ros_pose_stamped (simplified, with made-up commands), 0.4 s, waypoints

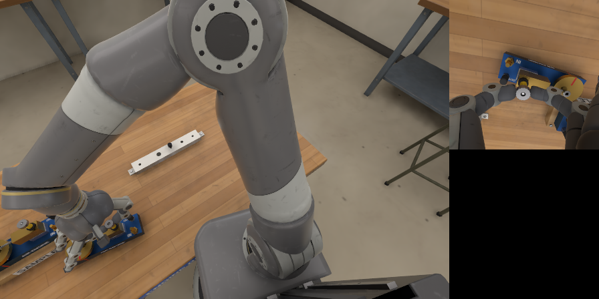R 236 397 97, 0 0 -100, -43 90 0, 19, tips 0 -24 158, 30 121 160, 0 18 160, -30 121 160. Base. Camera 6 137 720, 51 -15 -85, -28 -96 0
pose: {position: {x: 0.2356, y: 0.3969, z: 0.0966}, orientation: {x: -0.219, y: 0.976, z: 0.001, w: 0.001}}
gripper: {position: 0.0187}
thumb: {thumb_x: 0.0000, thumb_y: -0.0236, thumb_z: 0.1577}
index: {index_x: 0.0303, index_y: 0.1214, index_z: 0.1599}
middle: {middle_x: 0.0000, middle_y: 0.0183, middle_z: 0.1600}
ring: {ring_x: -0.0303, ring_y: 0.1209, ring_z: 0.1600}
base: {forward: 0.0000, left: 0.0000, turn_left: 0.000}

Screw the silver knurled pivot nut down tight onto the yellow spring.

pose: {position: {x: 0.2374, y: 0.3969, z: 0.0970}, orientation: {x: 0.212, y: 0.977, z: 0.000, w: 0.001}}
gripper: {position: 0.0029}
thumb: {thumb_x: 0.0000, thumb_y: -0.0183, thumb_z: 0.1558}
index: {index_x: 0.0303, index_y: 0.1085, index_z: 0.1700}
middle: {middle_x: 0.0000, middle_y: 0.0116, middle_z: 0.1571}
ring: {ring_x: -0.0303, ring_y: 0.1083, ring_z: 0.1690}
